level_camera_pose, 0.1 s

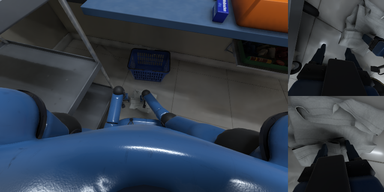R 5 943 386, -6 99 14, 100 5 8, 60. L -177 814 335, -1 100 9, 100 0 5, 66. Base. Head 5 65. Camera 976, 0 91 42, 100 0 0
R501736346494599514600505508060 L456704334499600509600500505066 B500500500 E500500

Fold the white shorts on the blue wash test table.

R500736347495599514600504508051
